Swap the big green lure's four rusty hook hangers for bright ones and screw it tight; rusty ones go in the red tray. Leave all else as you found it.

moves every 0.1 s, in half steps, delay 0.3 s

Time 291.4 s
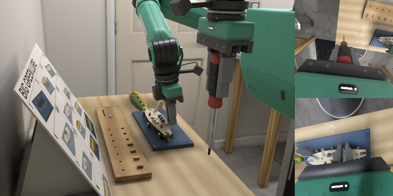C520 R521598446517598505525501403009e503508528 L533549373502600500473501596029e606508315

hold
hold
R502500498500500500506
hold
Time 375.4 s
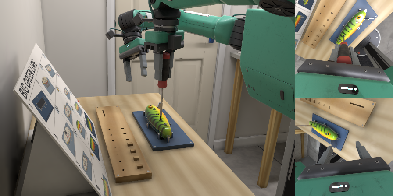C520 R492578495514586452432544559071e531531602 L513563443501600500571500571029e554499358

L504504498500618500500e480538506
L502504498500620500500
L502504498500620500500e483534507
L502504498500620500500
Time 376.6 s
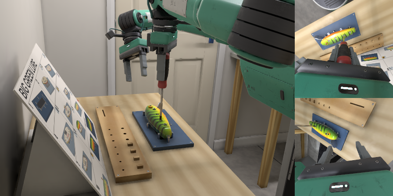C520 R492578495514586452432544559071e531531602 L512563443501600500460500408029e548518356

L504496498500386500500
L504498498500382500500e499480512
L504500498500380500500
L504500498498380500500e501474512
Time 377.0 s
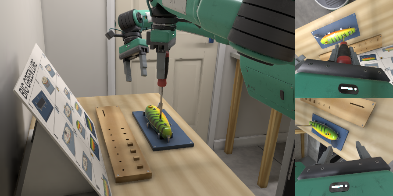C520 R492578495514586452432544559071e531531602 L512562443501600500483500401029e548515356

L506500498498382500500
L506498500500382500500e501474514
L504498498500382500500
L504498498500382500500e501474516
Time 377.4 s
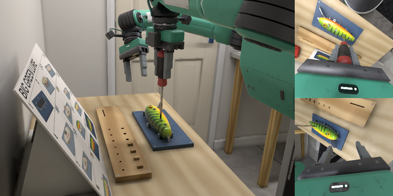C520 R492578495514586452432544559071e531531602 L512562443501600500558499418029e550509356

L504500500500382500500
L504500500500382502500e504468520
L504498500500380502500
L504498500500382500500e504468522
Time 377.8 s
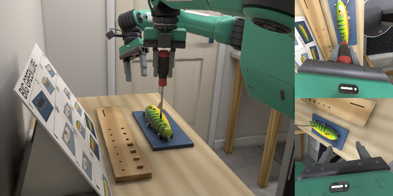C520 R492578495514586452432544559071e531531602 L512561442501600500600499505029e553503357

L504500500500382500500
L504500500500382500500e504466528
L504498500502382500500
L502498500502380500500e505464532
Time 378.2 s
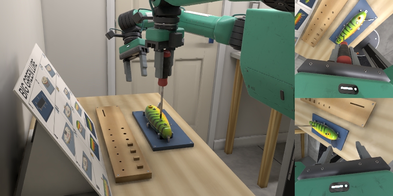C520 R492578495514586452432544559071e531531602 L513561443501600500559500581029e556495359

L502500500500382500500
L502498500498382500500
L502498500500382502500e509462539
L502498498500390502500
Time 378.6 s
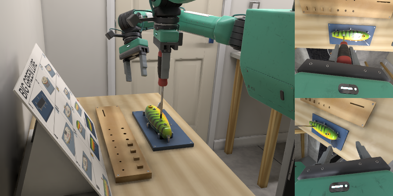C520 R492578495514586452432544559071e531531602 L513561443501600500486500599029e559486363

L502498498500430500500
hold
hold
L504500498500500502500
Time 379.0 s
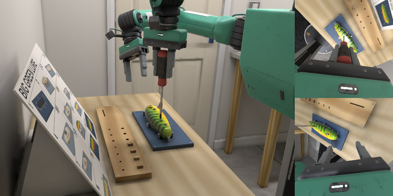C520 R492578495514586452432544559071e531531602 L512561443501600500410501543029e563477368

hold
L504500500500500500500
hold
L504504498
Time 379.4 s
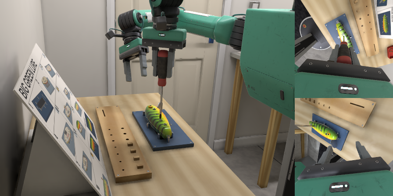C520 R492578495514586452432544559071e531531602 L512561443501600500406501533029e564476369

L504508496
L504508498
L504508498500508500500
L504506498500548500500e476526500
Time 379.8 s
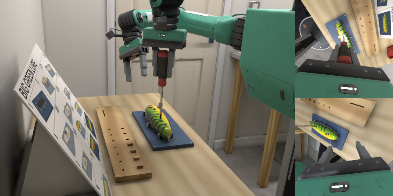C520 R492578495514586452432544559071e531531602 L512562443501600500405501533029e564476369

L504504498500594500500
L504504496500616500500e466552483
L504504496502620500500
L504504498500618500500e469552489
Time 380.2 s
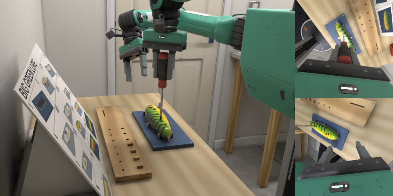C520 R492578495514586452432544559071e531531602 L512563443501600500408501539029e563478368

L504504498500620500500e469550494
L504504498500620500500
L504504498500620500500e472548496
L504504498500620500500
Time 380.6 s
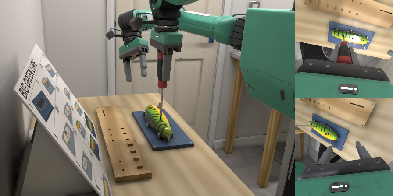C520 R492578495514586452432544559071e531531602 L513563443500600500478500598029e558487362

L504504498500618500500e476544500
L504504498500620500500
L502504498500620498500e476542504
L502504498500620498500
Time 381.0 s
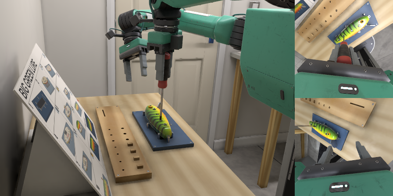C520 R492578495514586452432544559071e531531602 L513563443500600500563500578029e555496359

L504504498500620500500e478540506
L504504498500620500500
L504504498500620500500e481536508
L504504498500620500500
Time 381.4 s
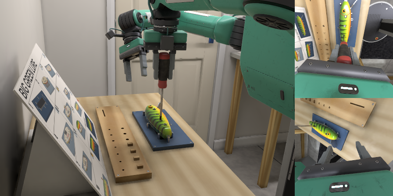C520 R492578495514586452432544559071e531531602 L512563443501600500600499500029e552504357

L504506498500620500500e483534509
L502506498500620498500
L502506498500618498500e483532511
L504506498500620500500
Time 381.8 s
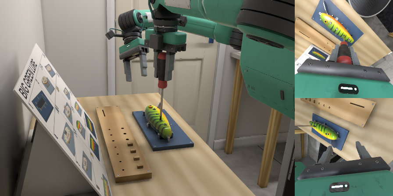C520 R492578495514586452432544559071e531531602 L512563443500600500563500422029e550510356

L504504498500612500500
L504496498500570500500e487516513
L502490498500518500500
L502490498500456500500
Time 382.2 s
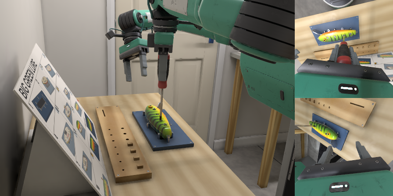C520 R492578495514586452432544559071e531531602 L512563443501600500479500402029e548516356

L504494498500408500500e497480514
L504498498500386500500
L504498498500382500500e501474512
L504500498500382500500
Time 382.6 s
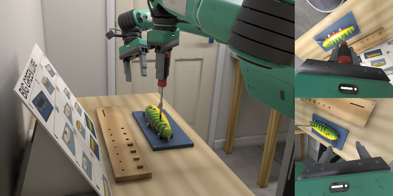C520 R492578495514586452432544559071e531531602 L512562443501600500464500407029e548517356

L504498498500382500500e499474516
L504500498500380500500
L506498498500380500500e501472516
L506498500500382500500
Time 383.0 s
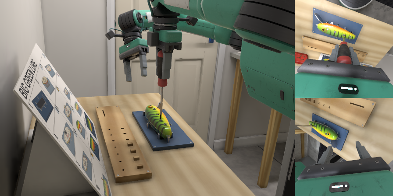C520 R492578495514586452432544559071e531531602 L512562442501600500548499412029e550510356

L504498500500382500500e501472518
L504500500500382500500
L504500500500382500500e502470520
L504500500500382500500
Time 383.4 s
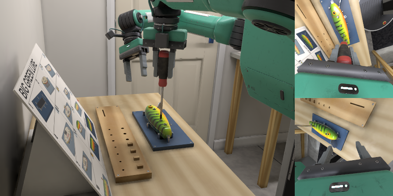C520 R492578495514586452432544559071e531531602 L513561442501600500598499482029e552504357

L504498500500382500500e504468524
L504500500500382500500
L504498500500380500500e504466528
L502498500500380502500
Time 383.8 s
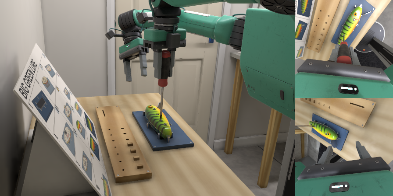C520 R492578495514586452432544559071e531531602 L513562442501600500582499557029e555496358

L502498498500382502500e505464532
L502500498500382500500
L502500500500382500500e507464538
L502500500500382500500
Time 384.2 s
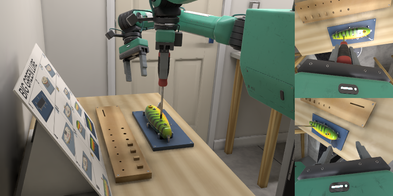C520 R492578495514586452432544559071e531531602 L513562443501600500507500600029e558488362

L502498498500390502500e509464541
L502498498500430502500
hold
hold
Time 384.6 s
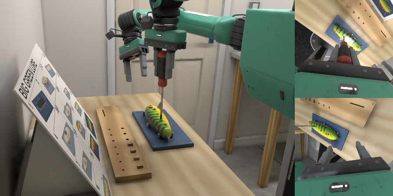C520 R492578495514586452432544559071e531531602 L513562443502600499420502560029e563478367

L502500498500500500500
hold
L504504500
L504508498
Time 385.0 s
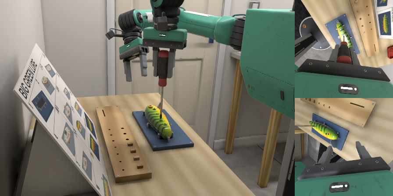C520 R492578495514586452432544559071e531531602 L512562443501600500406501533029e565475370

L504508498
L504508498500508500500
L504506498500550500500
L504504498500594500500e467546485
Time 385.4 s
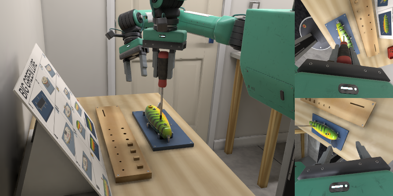C520 R492578495514586452432544559071e531531602 L512562443501600499405501533029e564475370

L504504496502614500500
L502504496502618500500e466554483
L502504498500620500500
L504504498500620500500e467552493
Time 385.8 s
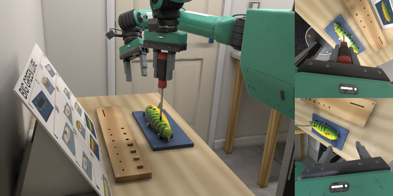C520 R492578495514586452432544559071e531531602 L513563443501600499423501564029e562479367

L504504498500620500500
L504504498500620500500e472548496
L504504498500622500500
L504504498500620500500e476546498
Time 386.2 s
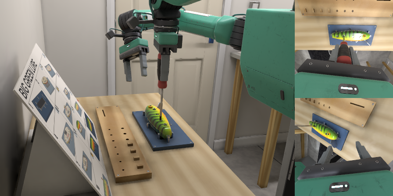C520 R492578495514586452432544559071e531531602 L512563443501600500500500600029e558489362

L502504496500620500500
L502504498500620500500e476542502
L502504498500620500500
L504504498500620500500e478540506
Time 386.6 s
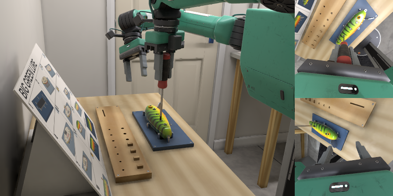C520 R492578495514586452432544559071e531531602 L513563443500600499571500570029e554497358

L504504498500620500500
L504504498500620500500e481536508
L502506498500620500500
L502506498500620500500e483534507
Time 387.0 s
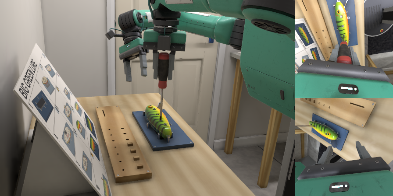C520 R492578495514586452432544559071e531531602 L512563443501600500598499478029e552505357

L502506498500620500500
L502506498500620500500e485534507
L502506498500620500500
L502504498500612500500e485528511
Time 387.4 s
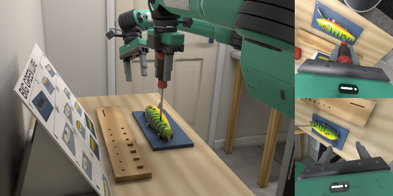C520 R492578495514586452432544559071e531531602 L512563443501600499554499416029e550511356

L502496498500570500500
L502490498500518500500
L504490498500456500500
L504494498500408500500e499480512
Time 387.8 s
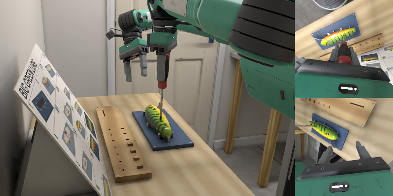C520 R492578495514586452432544559071e531531602 L512563443501600500460500408029e548517356

L504498498500386500500
L504498498500382502500e501476512
L504498498500382500500
L504498496500382500500e499476514
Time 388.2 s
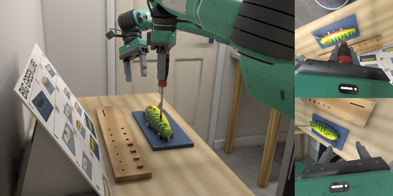C520 R492578495514586452432544559071e531531602 L512562443501600500484500401029e549514356

L504500498500382500500
L504500498500382500500e501472516
L504498500500382500500
L504498500500380500500e502470520
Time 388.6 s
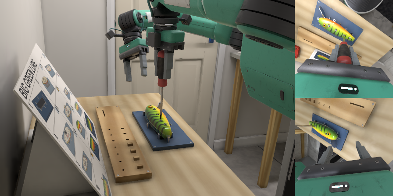C520 R492578495514586452432544559071e531531602 L512562442501600500566499425029e551508356

L504500498500380500500
L504498498500382500500e502470520
L504500500500382500500
L504500500500382500500e502468526
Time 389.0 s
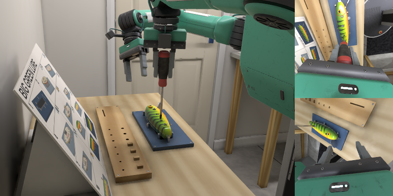C520 R492578495514586452432544559071e531531602 L512562442501600500600499505029e553501357

L504500500500382500500
L504498500500382500500e504466528
L504498500500382500500
L502498500500382502500e507464534
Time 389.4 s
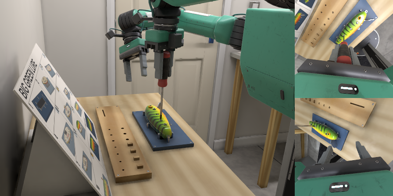C520 R492578495514586452432544559071e531531602 L512562442501600500559500581029e556494359

L502500500500382502500
L502500500500382500500e507462540
L502500498502382500500
L502498498500390502500e507464542
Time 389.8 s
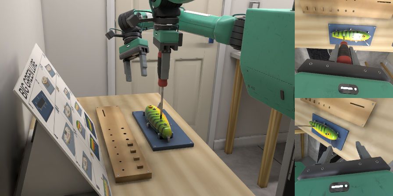C520 R492578495514586452432544559071e531531602 L513562443501600499474501597029e560485363

L504498498500430500500
hold
hold
L502500498500500502500
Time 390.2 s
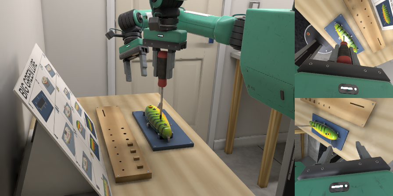C520 R492578495514586452432544559071e531531602 L512562443501600500410501543029e564475370

hold
L504498500500500500500
hold
L504500498
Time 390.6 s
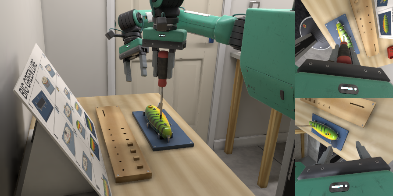C520 R492578495514586452432544559071e531531602 L512562443501600500406501533029e565474370

L504504498
L504508498
L504510498
L504508498500508500500
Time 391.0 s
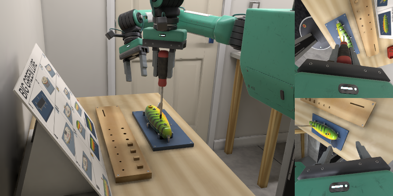C520 R492578495514586452432544559071e531531602 L512562443501600500405501533029e565474370

L504504498500548500500e476528498
L504504496500594500500
L504504496500616500500e464554481
L502504496500620498500
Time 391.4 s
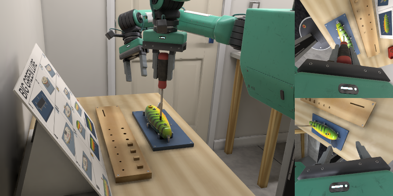C520 R492578495514586452432544559071e531531602 L512563443501600500406501535029e564475370

L504504498500620500500e467552489
L504504498500620500500
L504504498500618500500e471550492
L504504496500618498500
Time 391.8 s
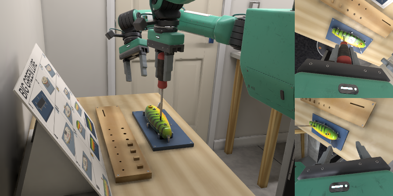C520 R492578495514586452432544559071e531531602 L512563443501600500458501591029e560483364

L504504496500620498500e472548496
L504504496500620500500
L504504498500620500500e474544502
L502504498500620500500
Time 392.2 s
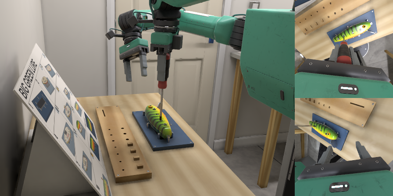C520 R492578495514586452432544559071e531531602 L513563443500600500543500590029e556493360

L502504498500620498500e476540506
L504504498500620500500
L504506498500620500500e480538506
L504506498500620500500
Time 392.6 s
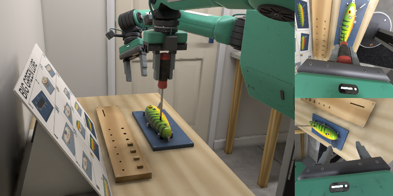C520 R492578495514586452432544559071e531531602 L513563443500600500594500533029e553501357

L504506498500620500500e481538508
L504506498500620500500
L502506498500620498500e483534507
L502506498500620498500
